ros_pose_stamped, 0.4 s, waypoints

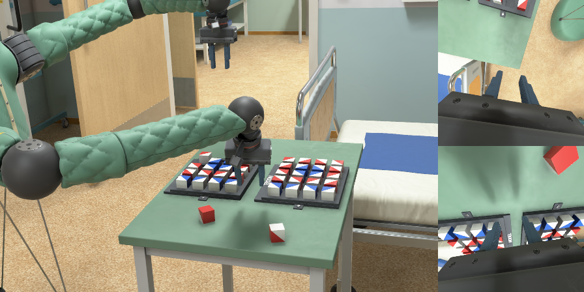R 895 16 77, -6 32 -95, -99 -16 1, 46. L 683 462 272, 0 0 -100, -100 0 0, 36. Camera 1276 -1335 695, -30 89 -35, 95 30 -5
right_pose: {position: {x: 0.8949, y: 0.0155, z: 0.0772}, orientation: {x: -0.751, y: 0.640, z: 0.127, w: 0.103}}
right_gripper: {position: 0.0459}
left_pose: {position: {x: 0.6825, y: 0.4620, z: 0.2722}, orientation: {x: -0.706, y: 0.708, z: -0.003, w: 0.000}}
left_gripper: {position: 0.0359}

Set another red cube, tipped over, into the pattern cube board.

right_pose: {position: {x: 0.9856, y: -0.1231, z: 0.0662}, orientation: {x: -0.766, y: 0.539, z: 0.286, w: 0.201}}
left_pose: {position: {x: 0.6829, y: 0.4618, z: 0.2719}, orientation: {x: -0.706, y: 0.708, z: -0.003, w: 0.000}}
